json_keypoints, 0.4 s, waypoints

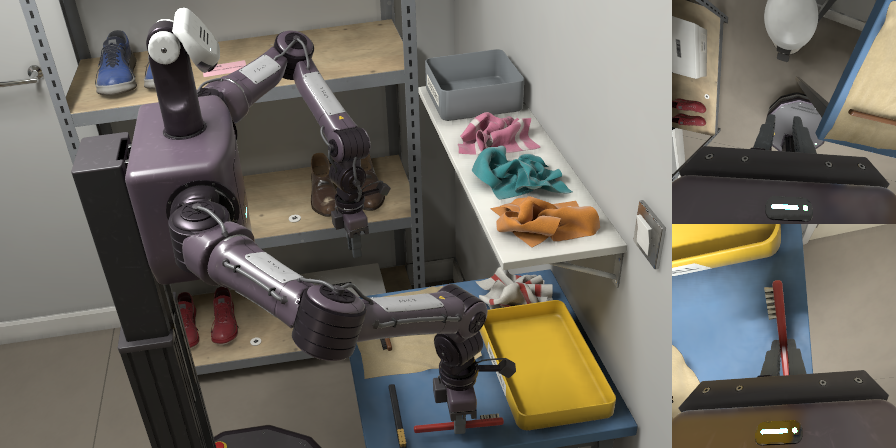R 483 -335 32, 0 0 -100, -8 -100 0, 10. L 362 206 72, 0 0 -100, 18 -98 0, 25. Base. Camera 240 -1318 1207, 4 82 -57, 99 -12 -9
{"right": {"points": [482.8, -334.8, 152.5, 484.1, -319.7, 32.5, 481.7, -349.7, 32.5]}, "left": {"points": [361.6, 206.2, 192.5, 365.9, 184.5, 72.4, 357.7, 228.4, 72.5]}, "base": [0.0, 0.0, 0.000]}

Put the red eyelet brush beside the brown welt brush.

{"right": {"points": [464.6, -251.7, 159.7, 471.6, -239.2, 39.8, 458.4, -263.2, 39.7]}, "left": {"points": [361.8, 206.5, 192.3, 366.1, 184.7, 72.3, 357.9, 228.6, 72.4]}, "base": [0.0, -0.1, 0.000]}
